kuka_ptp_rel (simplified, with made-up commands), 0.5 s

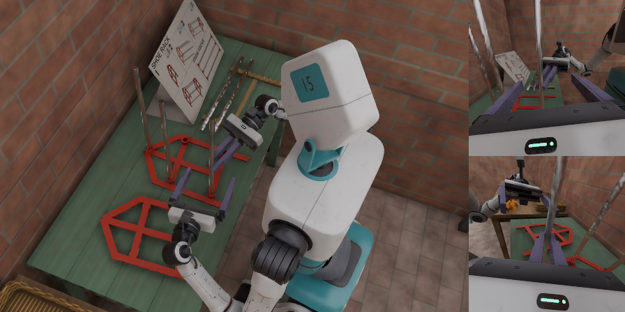R joints 13 36 -20 132 -98 60 -31, 375 -9 190, 22 92 -34, 97 -23 1, 15. L joints -4 17 8 134 -83 78 -40, 342 56 236, 20 -98 -7, -97 -21 13, 128. Torso joints 306. Base. Camera -41 686 1424, 25 -51 -82, -86 -50 5

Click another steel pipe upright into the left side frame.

R: PTP_REL {A1 -2.66, A2 5.44, A3 7.88, A4 1.07, A5 8.93, A6 0.93, A7 0.73}
R: GRIP(35.8)
L: PTP_REL {A1 -0.29, A2 -0.05, A3 0.05, A4 0.24, A5 -0.03, A6 -0.02, A7 -0.16}
SET_torso({t1 1.0})
